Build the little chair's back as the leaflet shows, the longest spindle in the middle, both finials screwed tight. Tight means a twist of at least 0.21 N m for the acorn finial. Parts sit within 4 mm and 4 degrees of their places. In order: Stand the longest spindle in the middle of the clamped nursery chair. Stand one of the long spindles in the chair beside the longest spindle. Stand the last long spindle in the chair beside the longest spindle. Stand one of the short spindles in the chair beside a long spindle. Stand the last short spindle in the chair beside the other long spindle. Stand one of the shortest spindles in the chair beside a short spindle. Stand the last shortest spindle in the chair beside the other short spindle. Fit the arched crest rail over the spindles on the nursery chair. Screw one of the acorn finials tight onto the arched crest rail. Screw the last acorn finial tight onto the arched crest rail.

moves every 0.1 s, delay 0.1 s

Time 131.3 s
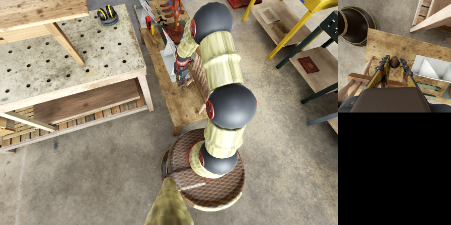C569 R518726399500600500441500581027e529573339

R515447519500487500500
R516448520499487500500
R517448521499487500500
R518449522500487500500
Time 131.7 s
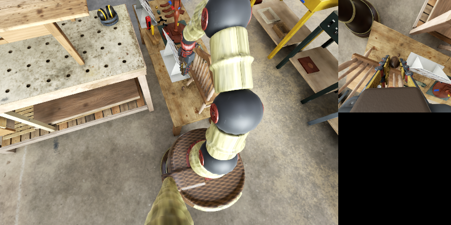C569 R524704407500600500427500569027e534562333

R519450523500488500500
R518451523500488500500
R519451525500488500500
R520453526500487499500
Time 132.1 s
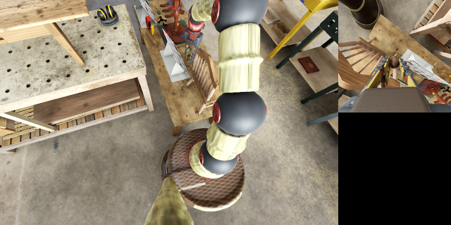C569 R531683417499600500416500554027e538556330

R523456528500487499500
R524460530500488500500
R525470532500489500500
R525481532501490500500
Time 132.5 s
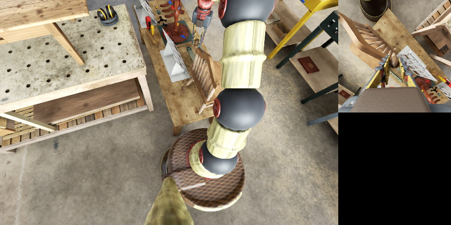C569 R541665430500600499407500538027e542555332

R519494524501492500500
R512501515501495500500
R505502505
hold
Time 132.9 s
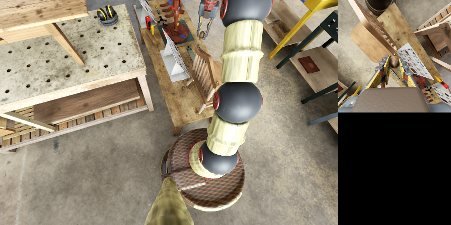C569 R548664439500600499404500528027e545561338

hold
hold
hold
hold
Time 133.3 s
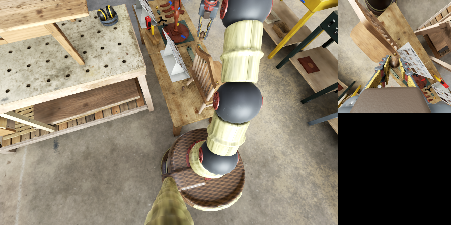C569 R548663439500600500404500528027e546561339

R499499499
hold
R499499498
hold
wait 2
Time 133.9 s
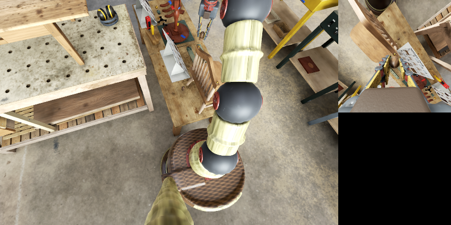C569 R548664439500600500404500528027e546561339

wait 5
R499503498
R499510498
R498519497
R498524497
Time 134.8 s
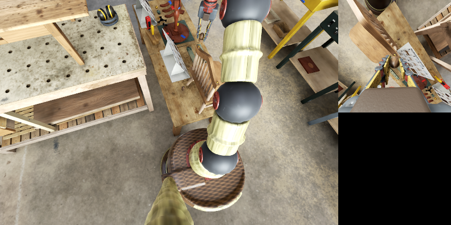C569 R548667439500600500404500528027e546562340

R499523497
R499518498
R500511499
R500507498
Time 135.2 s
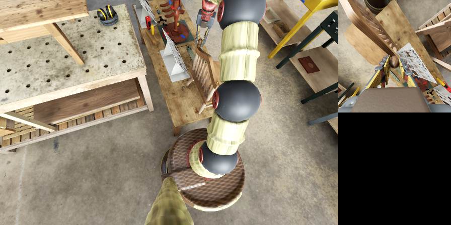C569 R547677439500600500404500528027e546565342

hold
hold
R499498498
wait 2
R499500498
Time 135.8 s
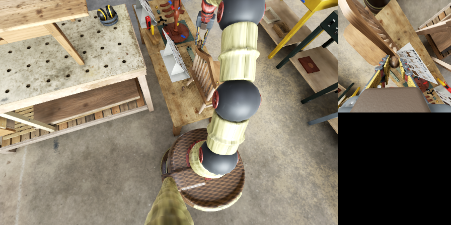C569 R547679439500600500404500528027e546566342

R499501498
R500502498
R499502498500504500500
R499503498500523500500
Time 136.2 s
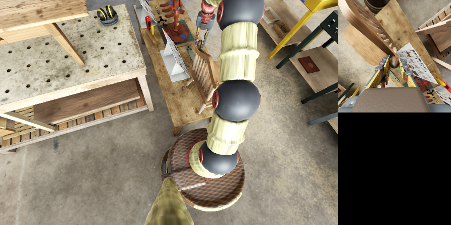C569 R547679439500600500404500528027e546566342

R499503498500544500500
R500503498499554500500
R500503498499557500500
R500503497500557500500
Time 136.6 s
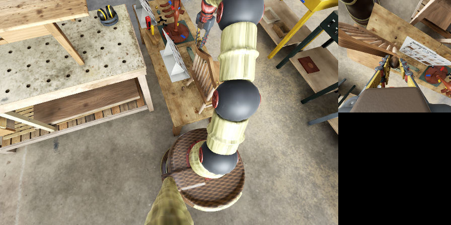C569 R547679440500600500431500573027e546567343

R500503497500557500500
R500503497499557500500
R500503497499557500500
R500503497500557500500
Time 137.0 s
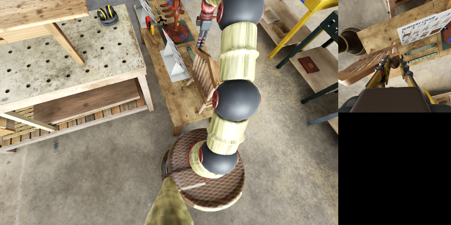C569 R547679440500600500508500600027e546567343

R499503497500557500500
R499503497499557500500
R499503497499557500500
R499503497500557500500
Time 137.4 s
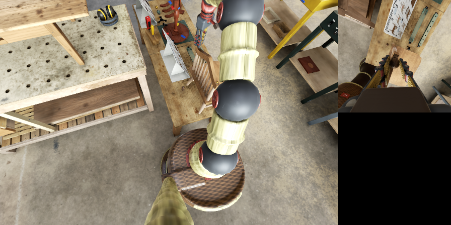C569 R547679440500600500585500553027e545567343

R499503496500557500500
R499503497500557500500
R499503497499557500500
R499503497499557500500
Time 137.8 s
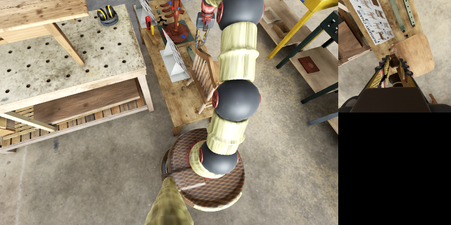C569 R547679440500600500599500483027e545567343

R499503497500557500500
R498502497500557500500
R498502497500557500500
R498503497500557500500
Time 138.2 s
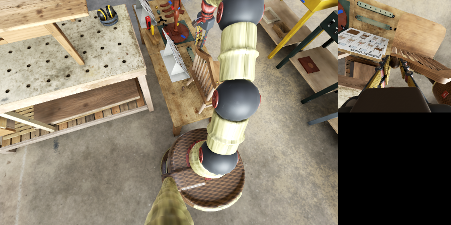C569 R547679440500600500554500416027e545567343

R498503497500557500500
R498503497500557500500
R498503498500557500500
R499503498500557500500
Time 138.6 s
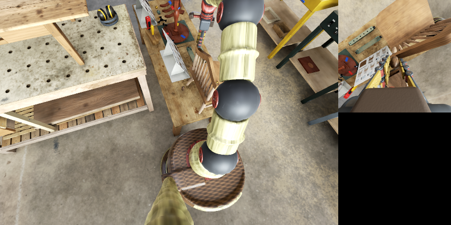C569 R547680439500600500474500404027e545567343

R499503498500557500500
R499503498500557500500
R499503498499553500500
R499503498499534500500
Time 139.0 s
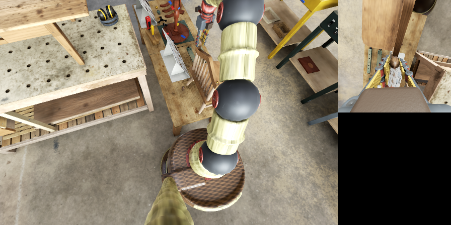C569 R547680440500600500411500455027e546567344

R499502498500513500500
hold
hold
R499500498500501500510
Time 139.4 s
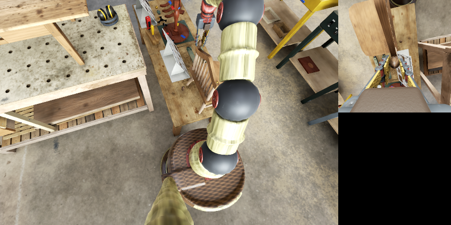C569 R547680439500600500401500483027e546567343

R499499499500497500509
R499498499500478500500
R499498499500458500500
R499498499500448500500
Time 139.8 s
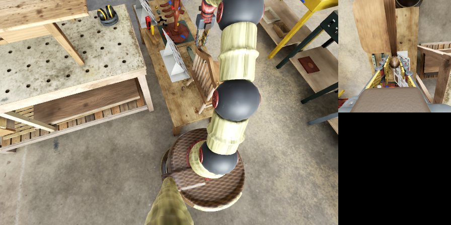C569 R547679439500600500407500462029e545567343

R500498498500446500500
R500498498500446501500
R500498498500446501500
R500498499500446500500
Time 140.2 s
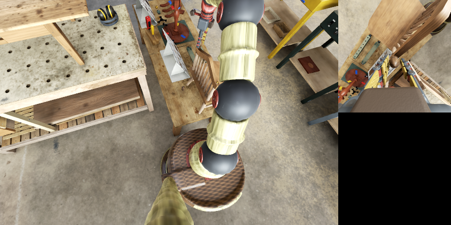C569 R547680439500600500462499408036e546567343

R500498499500446500500
R499498499500446500500
R500499498500446501500
R500499498500446501500
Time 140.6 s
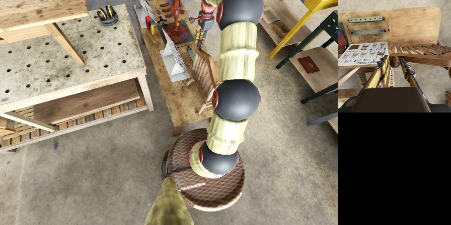C569 R547679439500600499549500413036e546567343

R500498498501446500500
R500498499501446500500
R499498499500446500500
R500498499500446500500
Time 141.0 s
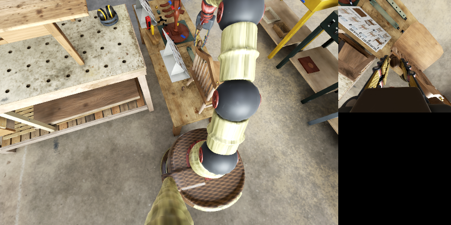C569 R547680439500600500597500474036e546567343

R500498499500446500500
R500498498500446500500
R499498498500446500500
R499498498500446500500
